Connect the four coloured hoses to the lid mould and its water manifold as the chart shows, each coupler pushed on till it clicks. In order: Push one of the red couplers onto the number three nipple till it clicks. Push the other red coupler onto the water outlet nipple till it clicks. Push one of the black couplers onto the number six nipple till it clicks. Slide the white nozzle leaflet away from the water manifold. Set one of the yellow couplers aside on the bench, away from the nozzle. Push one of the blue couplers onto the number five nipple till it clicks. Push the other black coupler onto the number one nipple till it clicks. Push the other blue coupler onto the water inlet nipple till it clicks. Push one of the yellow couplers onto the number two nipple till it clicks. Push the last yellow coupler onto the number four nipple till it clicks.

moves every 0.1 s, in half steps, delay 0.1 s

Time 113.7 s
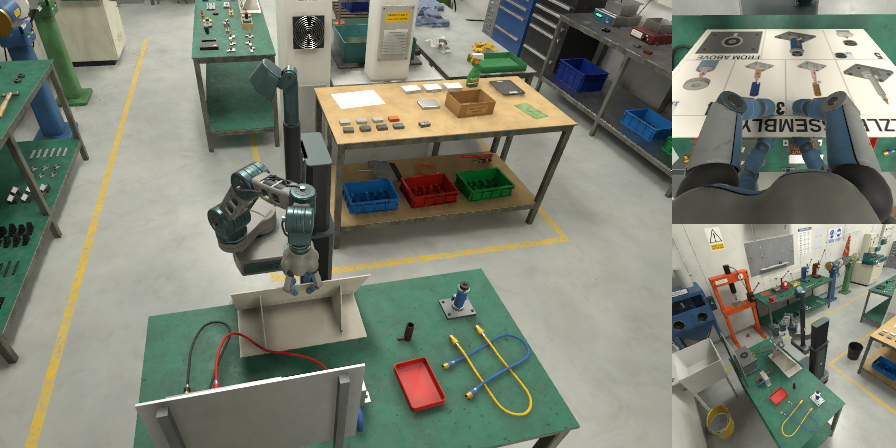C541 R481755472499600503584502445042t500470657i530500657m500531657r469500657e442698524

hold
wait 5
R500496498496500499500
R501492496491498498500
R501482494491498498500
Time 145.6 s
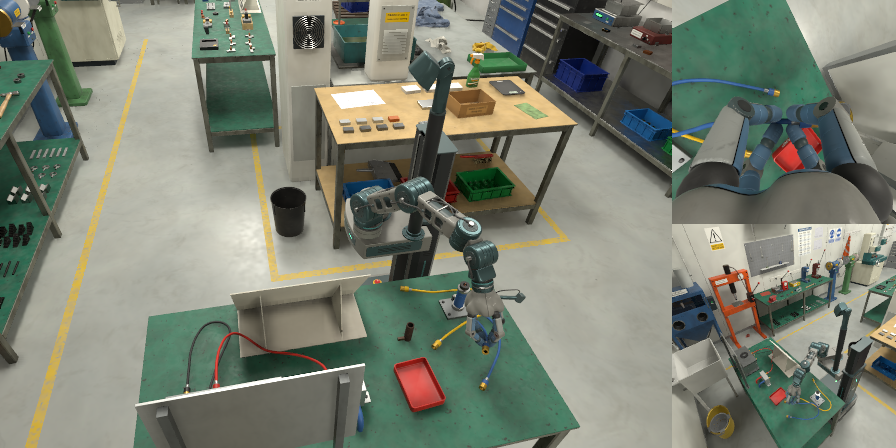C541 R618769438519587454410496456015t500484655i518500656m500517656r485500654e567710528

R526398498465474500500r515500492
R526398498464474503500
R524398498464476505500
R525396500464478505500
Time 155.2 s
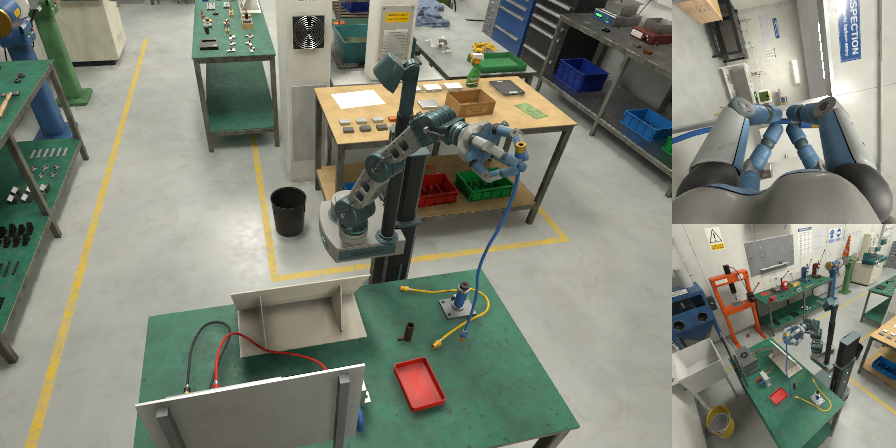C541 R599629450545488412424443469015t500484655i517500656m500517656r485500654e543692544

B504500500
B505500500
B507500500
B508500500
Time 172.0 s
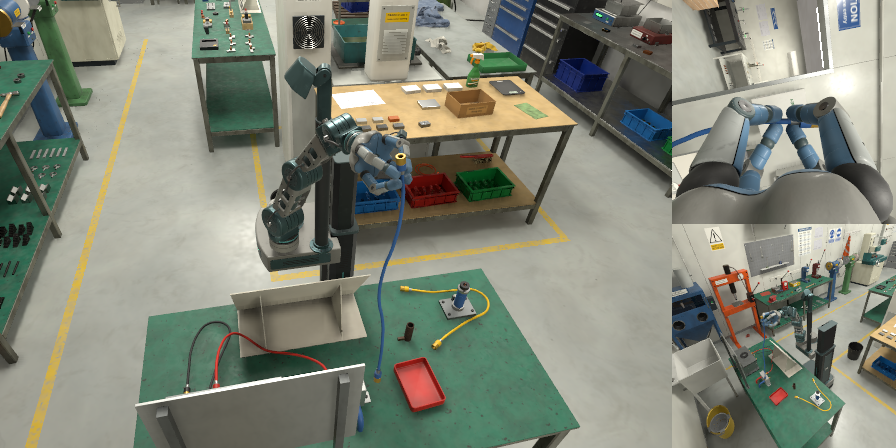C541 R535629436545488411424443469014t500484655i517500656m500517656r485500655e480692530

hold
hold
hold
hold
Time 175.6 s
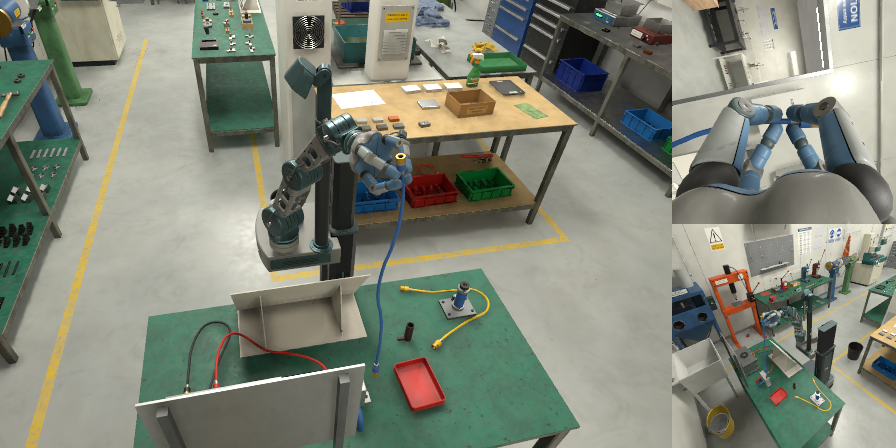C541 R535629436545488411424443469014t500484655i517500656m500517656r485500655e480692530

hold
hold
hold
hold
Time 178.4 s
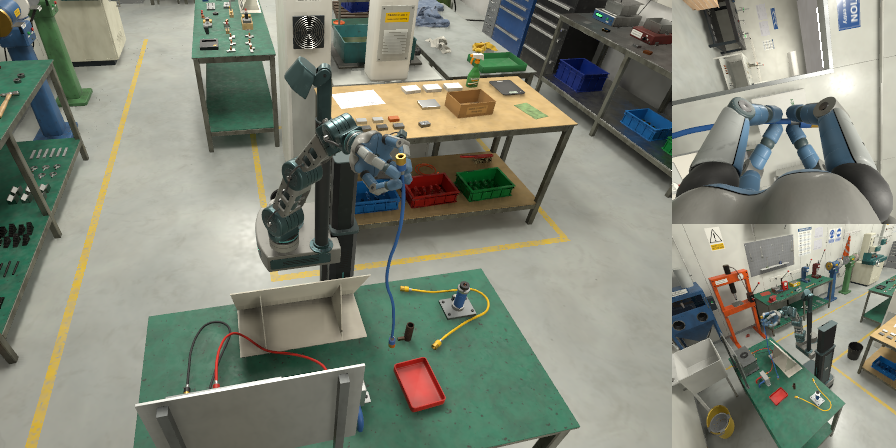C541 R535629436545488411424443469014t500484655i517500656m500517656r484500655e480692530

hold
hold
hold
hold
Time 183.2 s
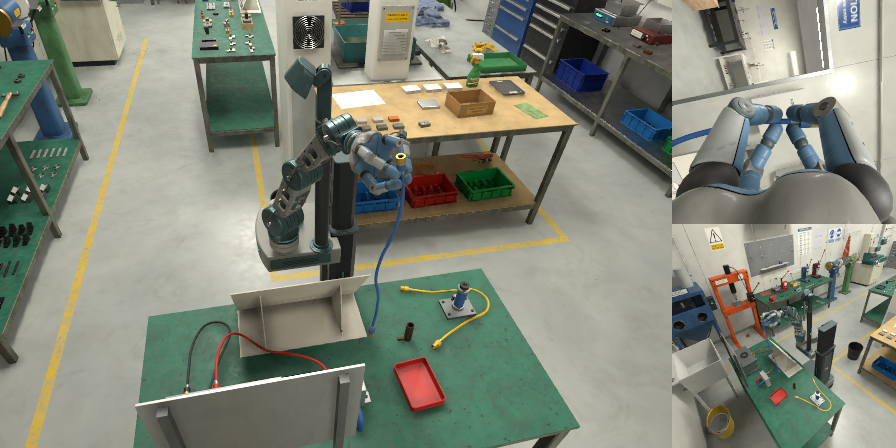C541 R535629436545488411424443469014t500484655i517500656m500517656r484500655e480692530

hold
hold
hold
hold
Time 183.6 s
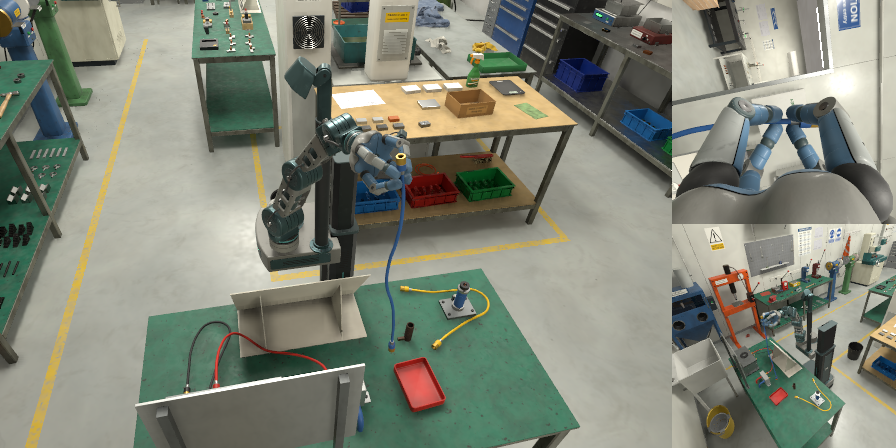C541 R535629436545488411424443469014t500484655i517500656m500517656r484500655e480692530

hold
hold
hold
hold
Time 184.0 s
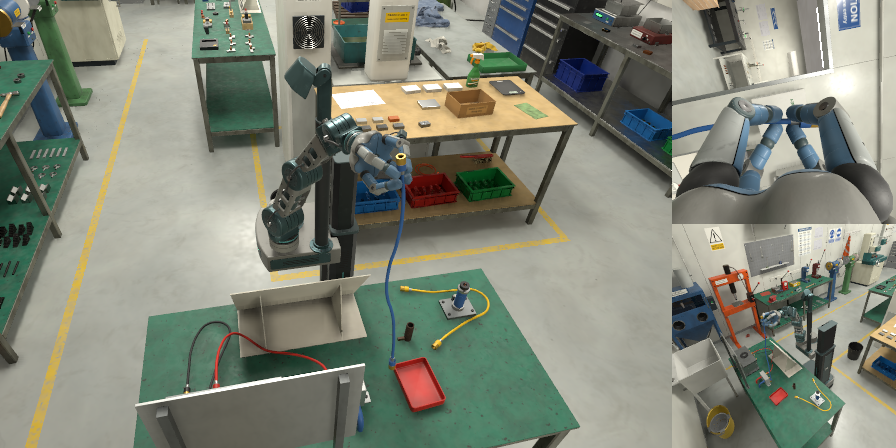C541 R535629436545488411424443469014t500484655i517500656m500517656r484500655e480692530

hold
hold
hold
hold
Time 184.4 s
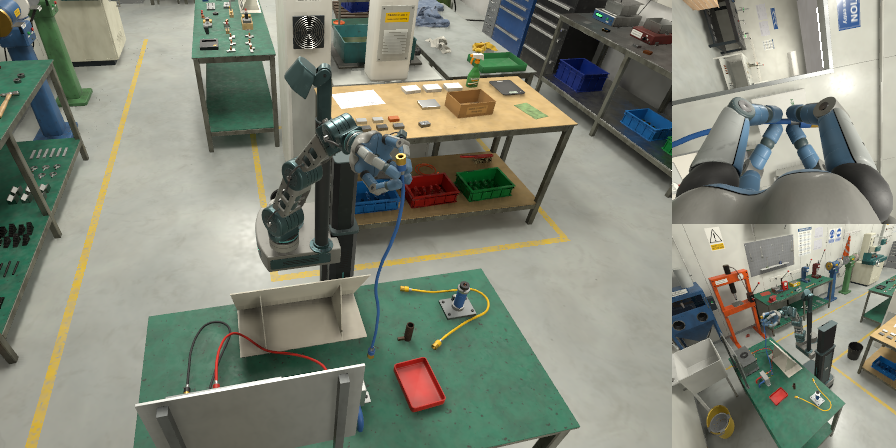C541 R535629436545488411424443469014t500484655i517500656m500517656r484500655e480692530

hold
hold
hold
hold
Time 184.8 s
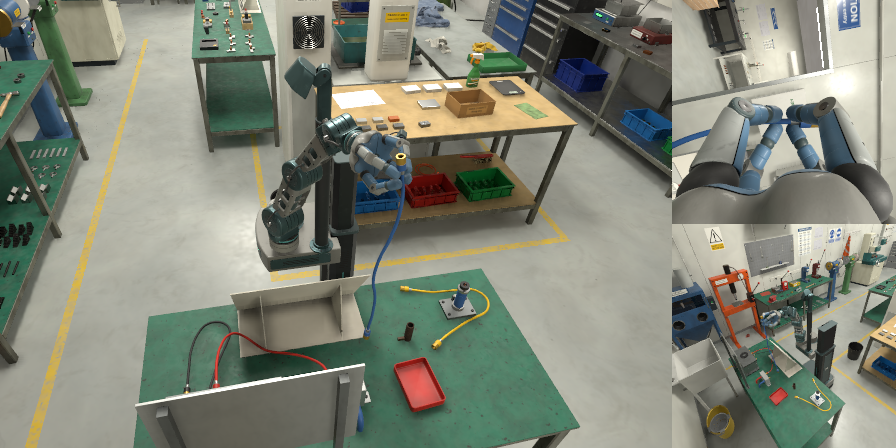C541 R535629436545488411424443469014t500484655i517500656m500517656r484500655e480692530

hold
hold
hold
hold
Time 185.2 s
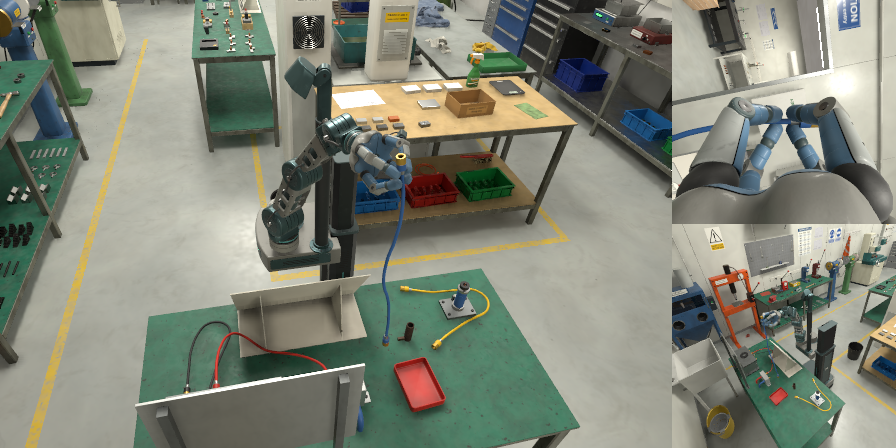C541 R535629436545488411424443469014t500484655i517500656m500517656r484500655e480692530

hold
hold
hold
hold
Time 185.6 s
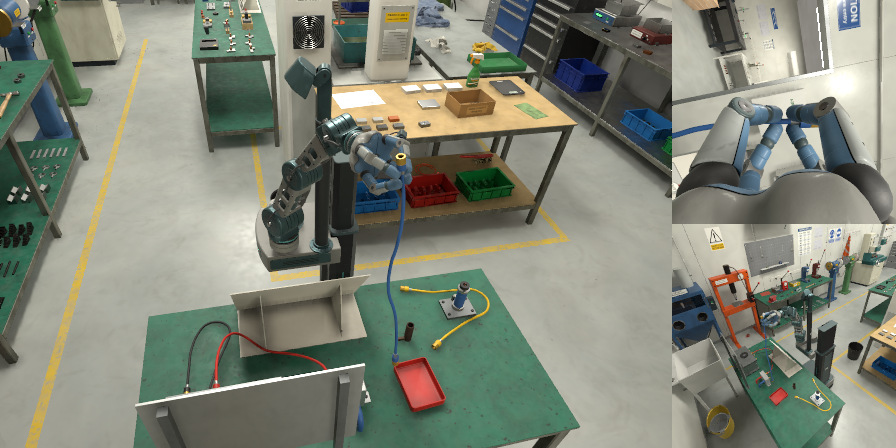C541 R535629436545488411424443469014t500484655i517500656m500517656r484500655e480692530

hold
hold
hold
hold
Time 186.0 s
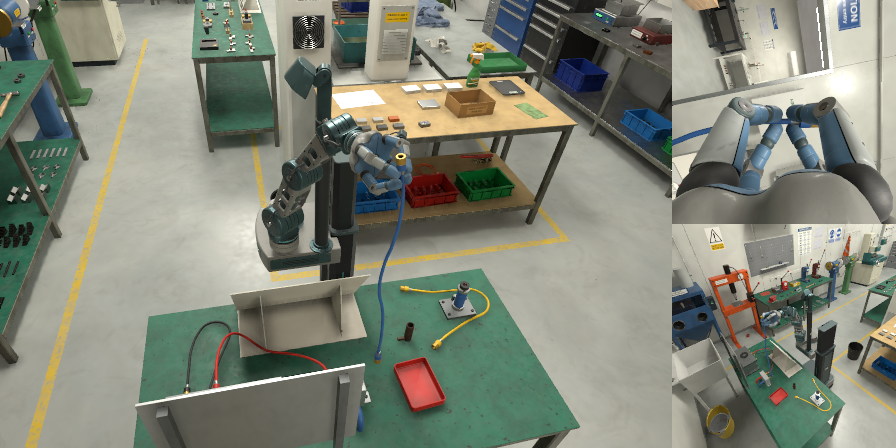C541 R535629436545488411424443469014t500484655i517500656m500517656r484500655e480692530

hold
hold
hold
hold
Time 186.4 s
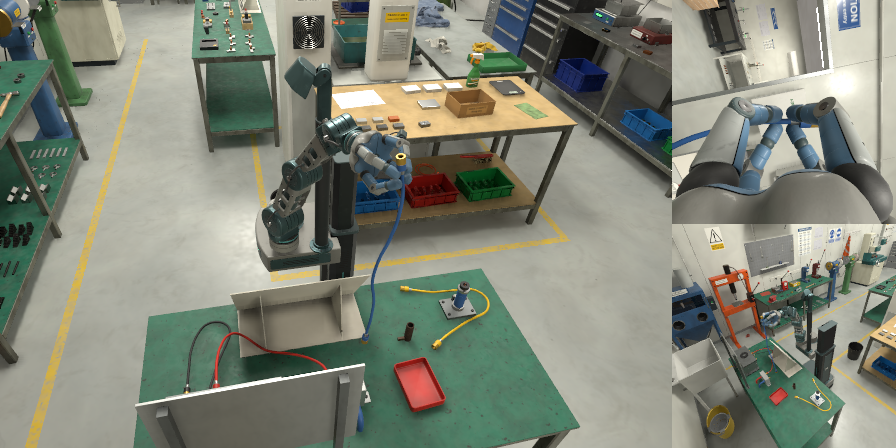C541 R535629436545488411424443469014t500484655i517500656m500517656r484500655e480692530

hold
hold
hold
hold
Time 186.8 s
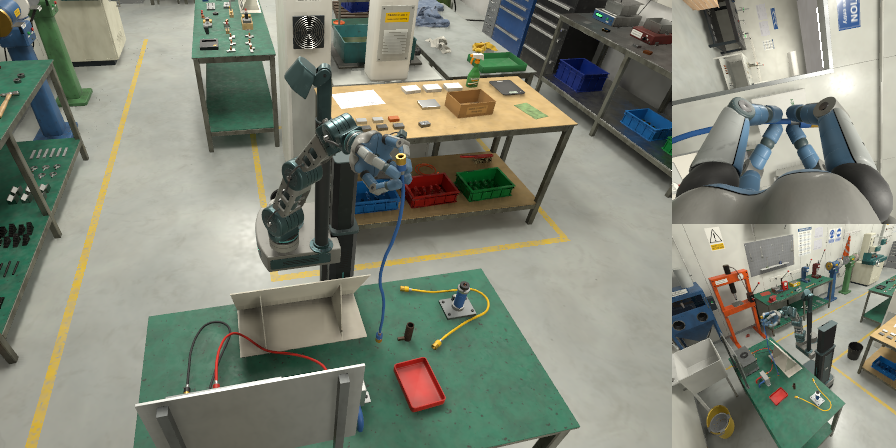C541 R535629436545488411424443469014t500484655i517500656m500517656r484500655e480692530

hold
hold
hold
hold
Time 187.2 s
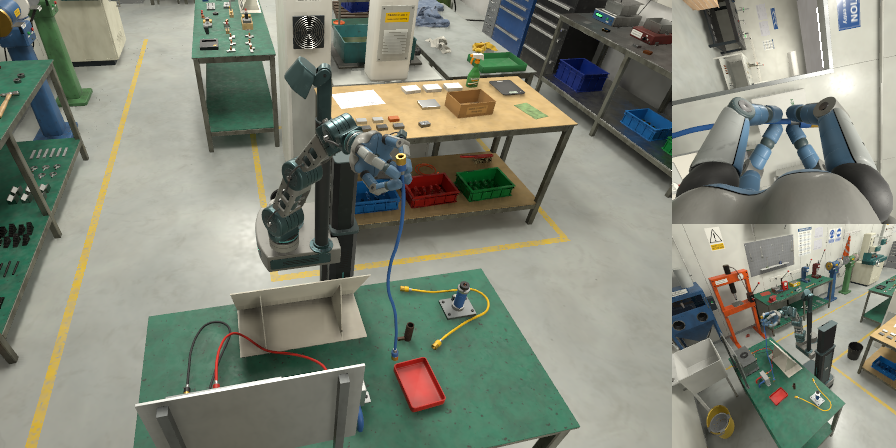C541 R535629436545488411424443469014t500484655i517500656m500517656r484500655e480692530

hold
hold
hold
hold
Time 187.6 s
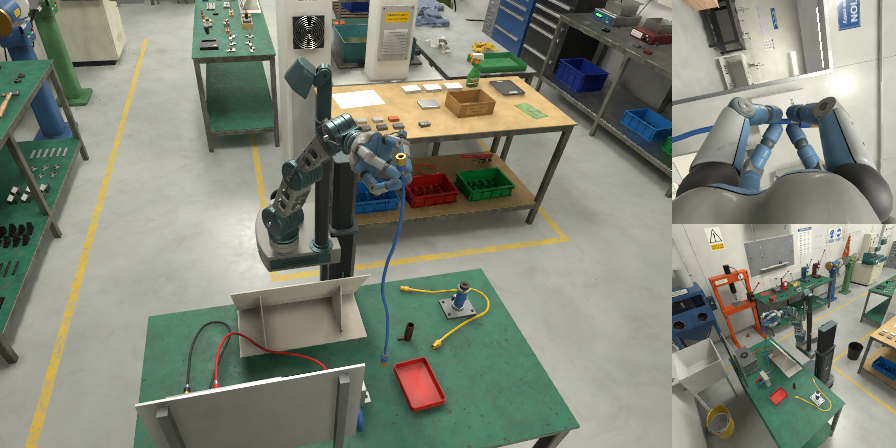C541 R535629436545488411424443469014t500484655i517500656m500517656r484500655e480692530

hold
hold
hold
hold
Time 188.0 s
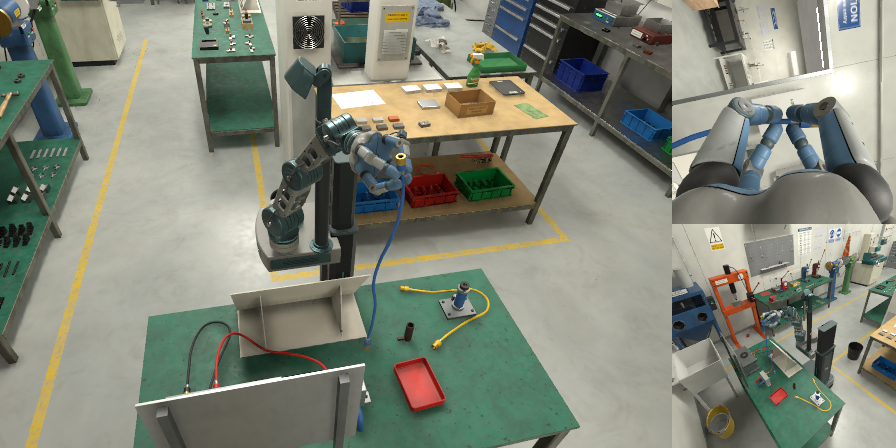C541 R535629436545488411424443469014t500484655i517500656m500517656r484500655e480692530

hold
hold
hold
hold
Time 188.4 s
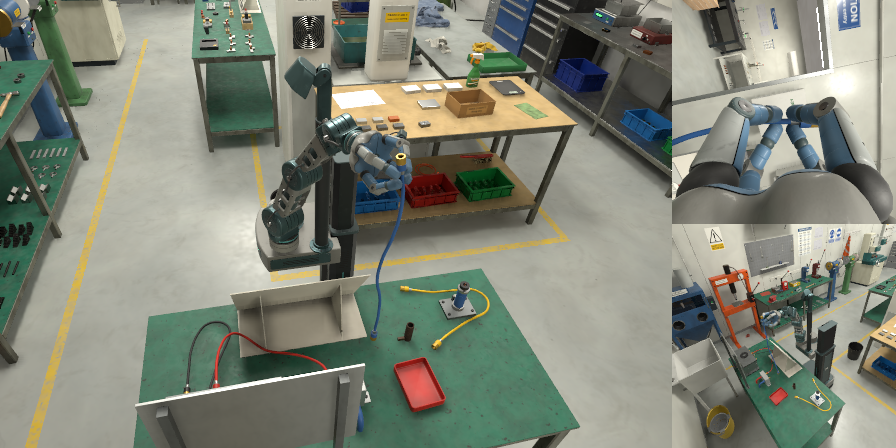C541 R535629436545488411424443469014t500484655i517500656m500517656r484500655e480692530

hold
hold
hold
hold
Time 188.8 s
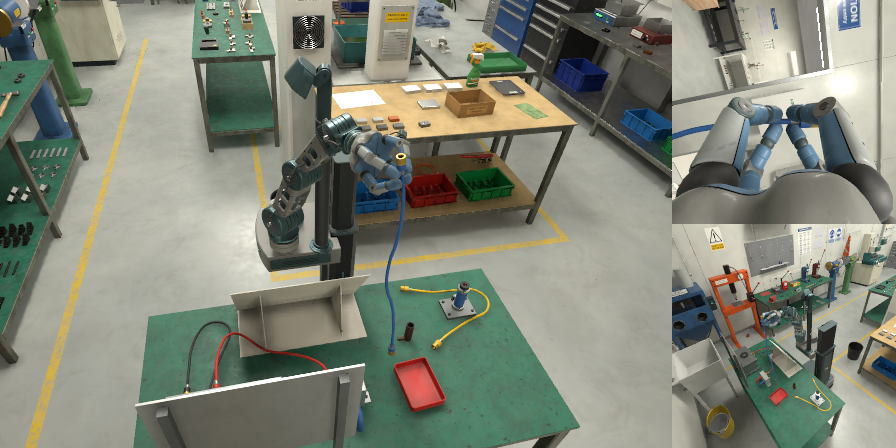C541 R535629436545488411424443469014t500484655i517500656m500517656r484500655e480692530

hold
hold
hold
hold
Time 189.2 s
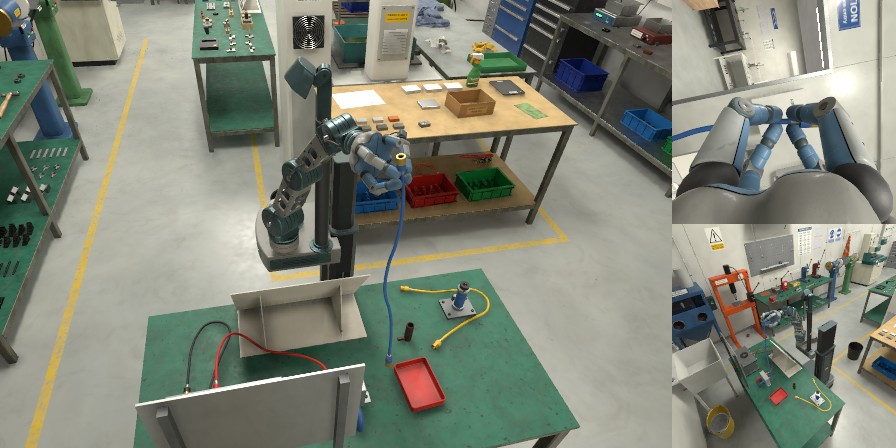C541 R535629436545488411424443469014t500484655i517500656m500517656r484500655e480692530

hold
hold
hold
hold
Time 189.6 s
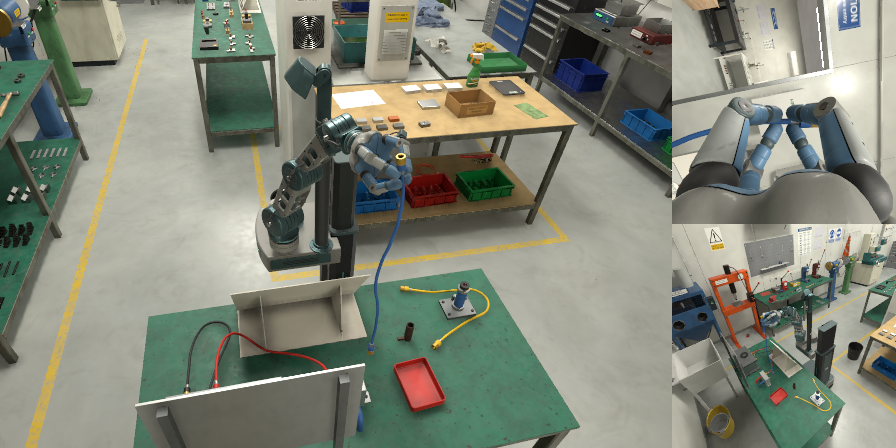C541 R535629436545488411424443469014t500484655i517500656m500517656r484500655e480692530

hold
hold
hold
hold
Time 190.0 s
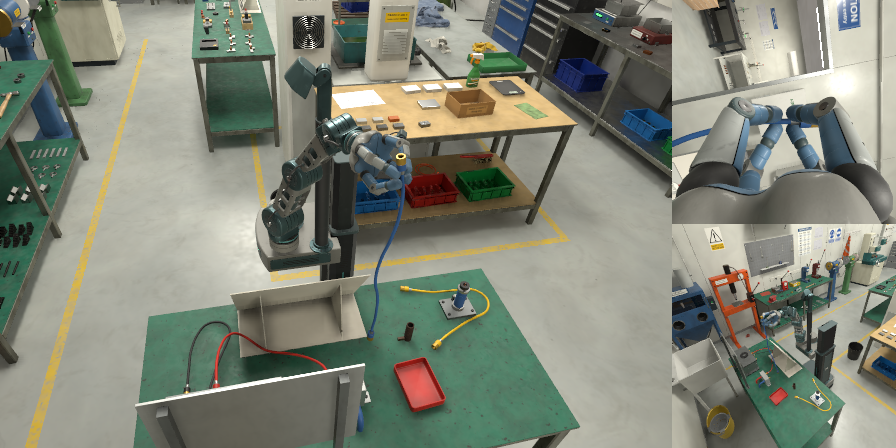C541 R535629436545488411424443469014t500484655i517500656m500517656r484500655e480692530

hold
hold
hold
hold
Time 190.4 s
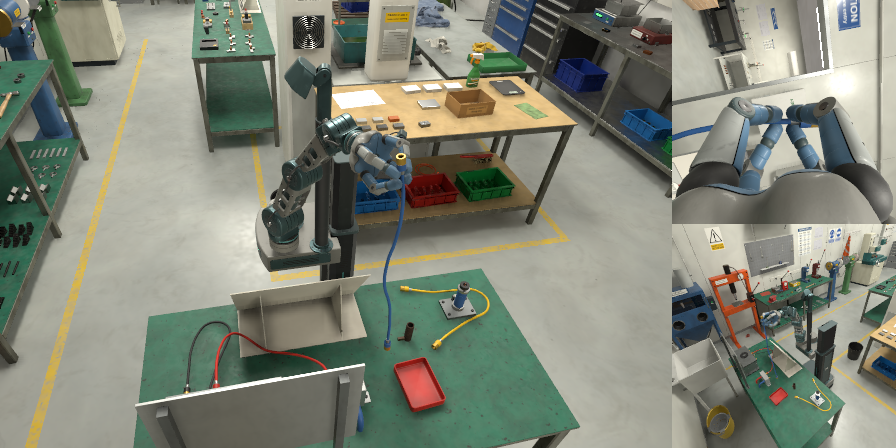C541 R535629436545488411424443469014t500484655i517500656m500517656r484500655e480692530

hold
hold
hold
hold
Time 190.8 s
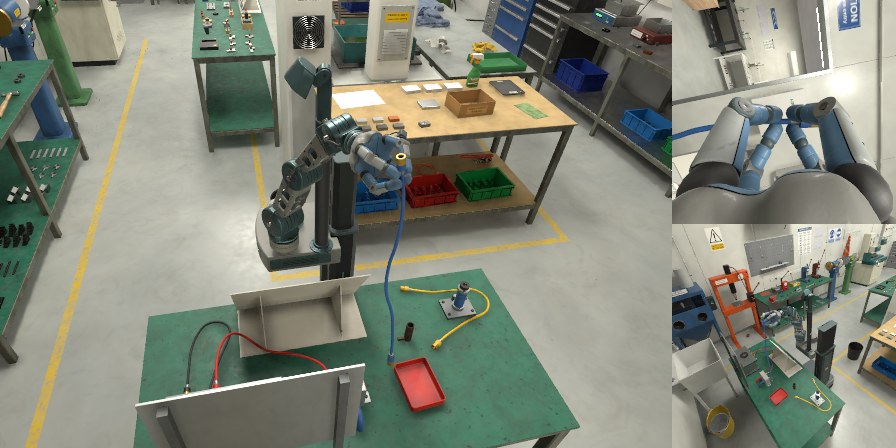C541 R535629436545488411424443469014t500484655i517500656m500517656r484500655e480692530

hold
hold
hold
hold
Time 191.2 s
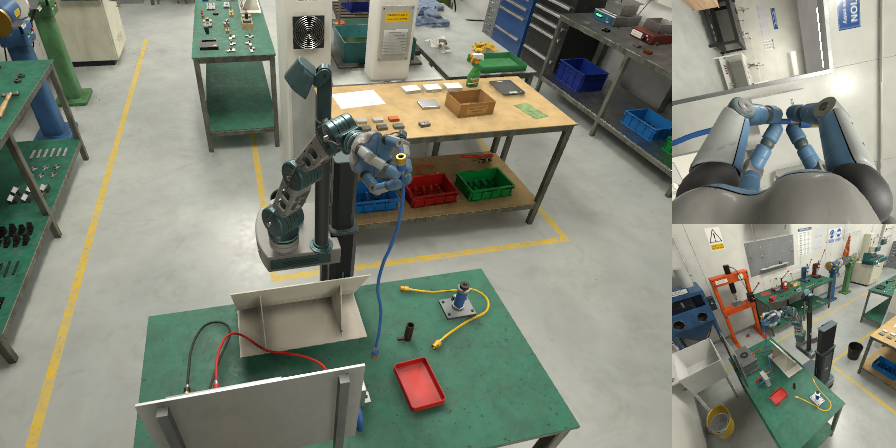C541 R535629436545488411424443469014t500484655i517500656m500517656r484500655e480692530

hold
hold
hold
hold
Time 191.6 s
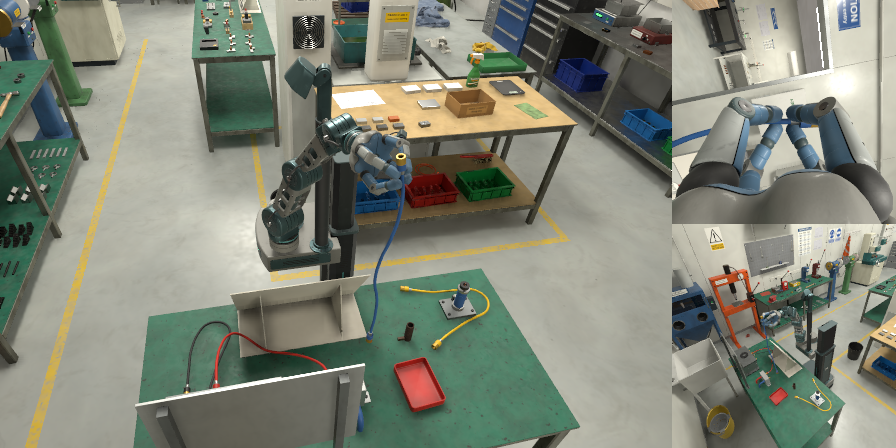C541 R535629436545488411424443469014t500484655i517500656m500517656r484500655e480692530

hold
hold
hold
hold
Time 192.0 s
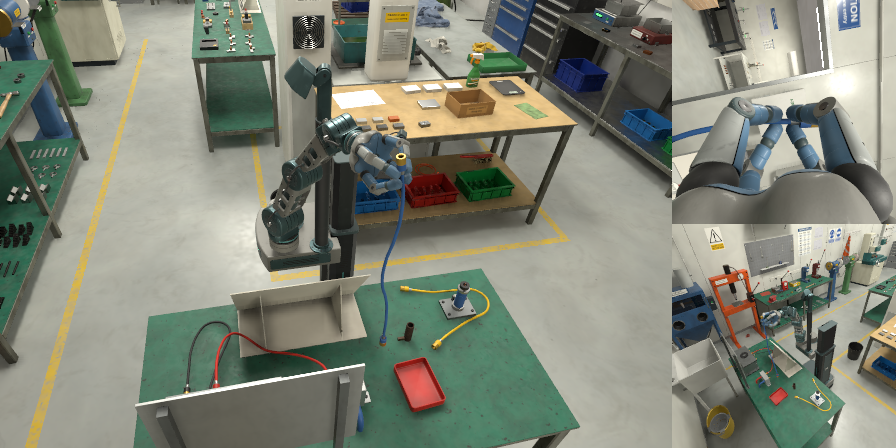C541 R535629436545488411424443469014t500484655i517500656m500517656r484500655e480692530

hold
hold
hold
hold
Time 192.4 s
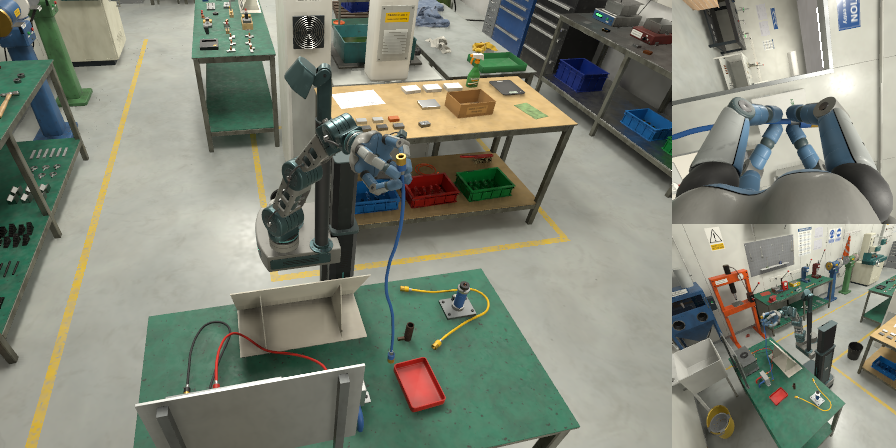C541 R535629436545488411424443469014t500484655i517500656m500517656r484500655e480692530

hold
hold
hold
hold
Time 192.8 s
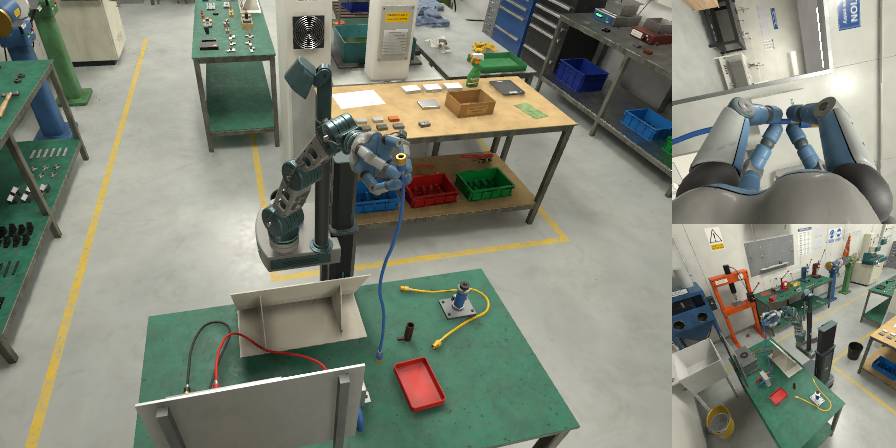C541 R535629436545488411424443469014t500484655i517500656m500517656r484500655e480692530

hold
hold
hold
hold
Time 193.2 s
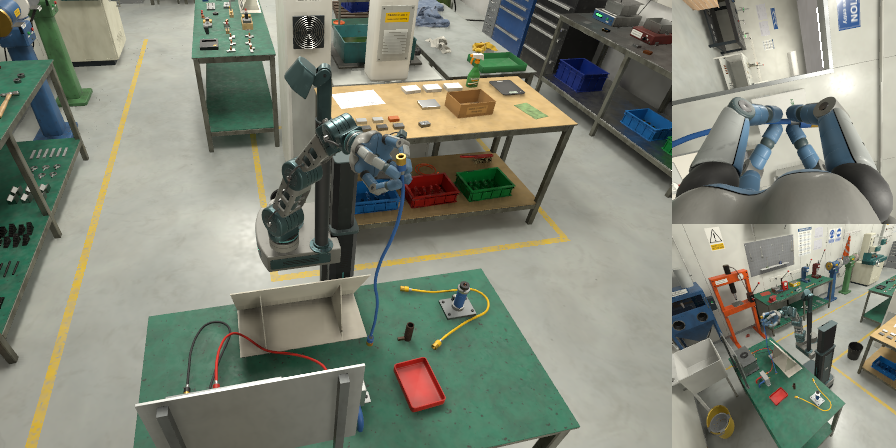C541 R535629436545488411424443469014t500484655i517500656m500517656r484500655e480692530

hold
hold
hold
hold
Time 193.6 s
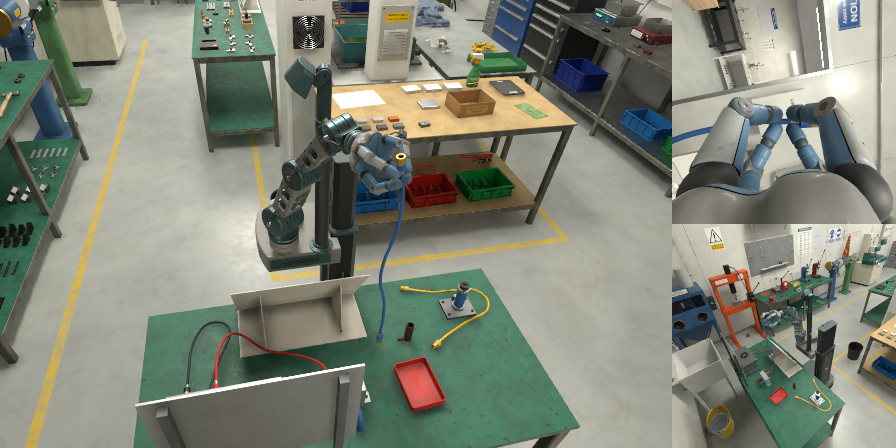C541 R535629436545488411424443469014t500484655i517500656m500517656r484500655e480692530

hold
hold
hold
hold
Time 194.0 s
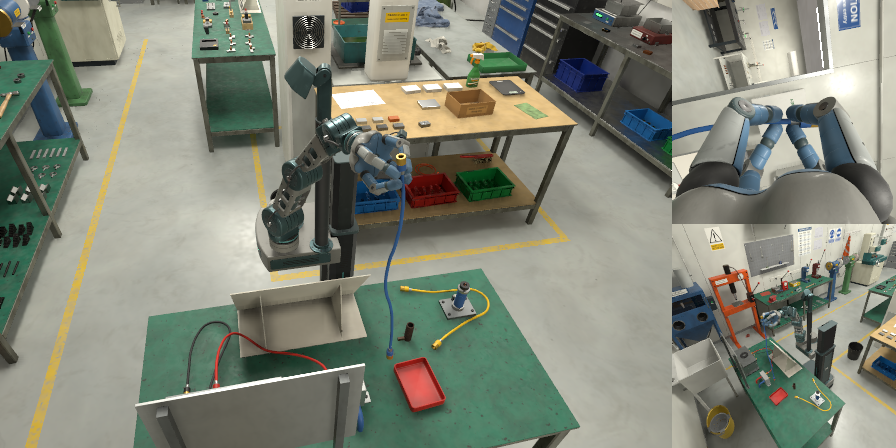C541 R535629436545488411424443469014t500484655i517500656m500517656r484500655e480692530

hold
hold
hold
hold
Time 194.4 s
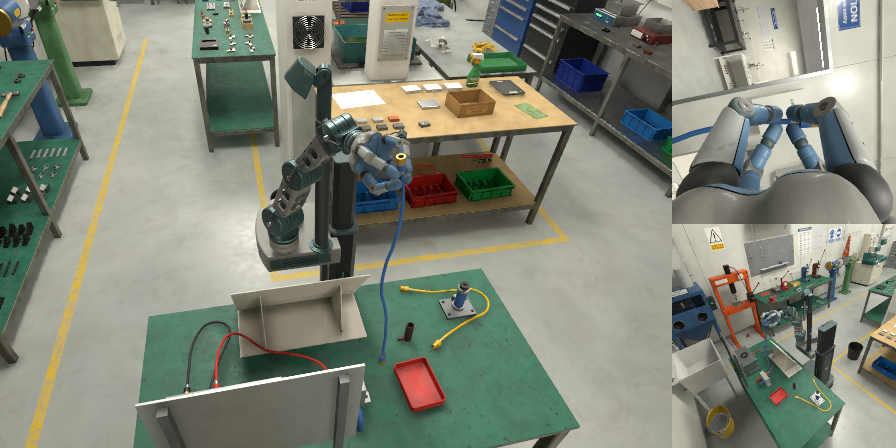C541 R535629436545488411424443469014t500484655i517500656m500517656r484500655e480692530

hold
hold
hold
hold
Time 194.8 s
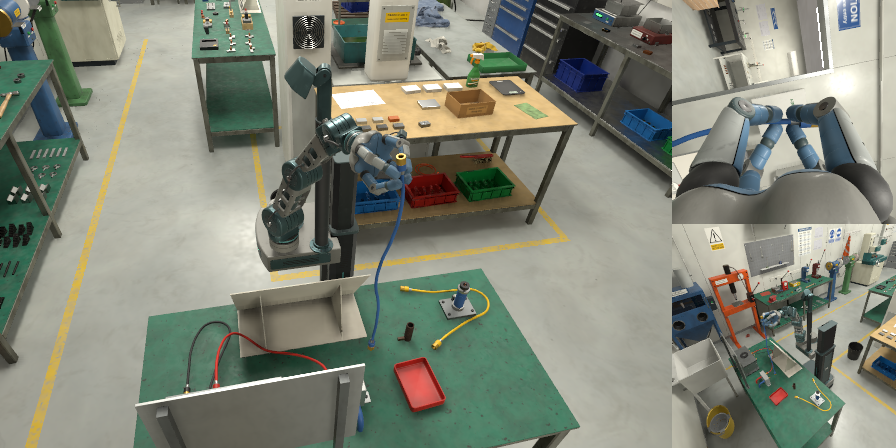C541 R535629436545488411424443469014t500484655i517500656m500517656r484500655e480692530

hold
hold
hold
hold
